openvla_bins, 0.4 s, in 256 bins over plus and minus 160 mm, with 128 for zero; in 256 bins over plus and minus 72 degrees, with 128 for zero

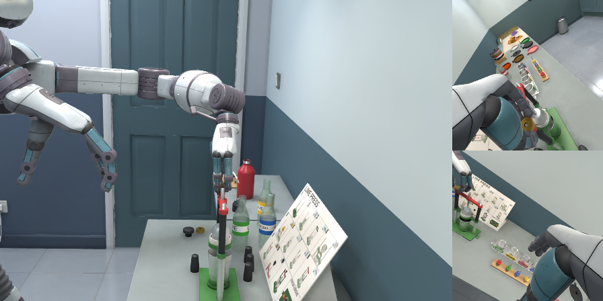R -281 48 799, -4 97 25, 100 3 7, 119, tips 21 -14 152, 30 130 154, 6 130 155. L -17 93 1286, -5 96 26, -10 -26 96, 28, tips 22 -33 153, 30 -81 154, 5 -82 153. Base. Camera 702, 4 -97 -25

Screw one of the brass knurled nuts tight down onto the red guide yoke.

128 128 128 128 128 128 255 128 128 128 128 128 128 128 128 128 128 129 127 130 80 116 68 128 127 128 128 127 128 128 128 128 128 128 128
